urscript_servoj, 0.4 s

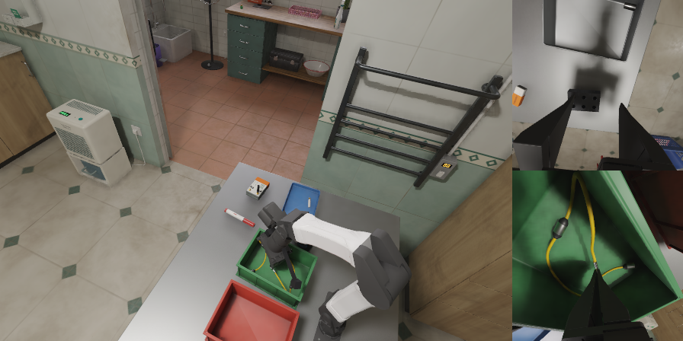R joints -22 -8 130 45 85 11, 287 -369 41, 23 -1 -97, 53 84 12, 2. L joints 0 29 73 82 89 2, 399 294 106, -6 -1 -100, -2 100 -1, 75. Camera 219 35 884, 27 -65 -71, -89 -45 7
servoj([-0.3920, -0.1310, 2.2619, 0.7889, 1.4861, 0.1952]) # right
rq_move(248) # right
servoj([0.0065, 0.4995, 1.2690, 1.4362, 1.5565, 0.0272]) # left
rq_move(0) # left

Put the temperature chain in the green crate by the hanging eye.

servoj([-0.3920, -0.1293, 2.2620, 0.7880, 1.4861, 0.1952]) # right
rq_move(146) # right
